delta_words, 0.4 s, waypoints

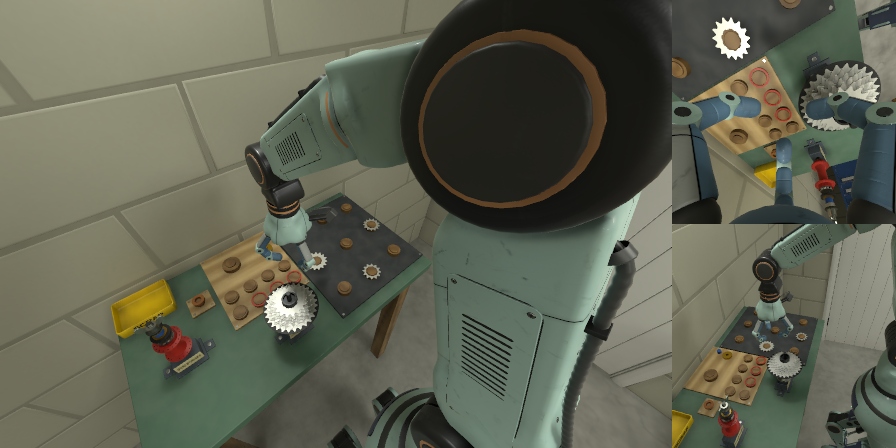R -98 474 360, -1 100 0, -32 -1 -95, 48, tips 0 -33 134, 27 16 132, -27 16 133. Base. Camera 645, 0 71 70, 100 0 0

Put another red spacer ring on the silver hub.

R left 16 down 70 away 46 cw 3 tipright 1 close 1t500501499i501500500m499500500
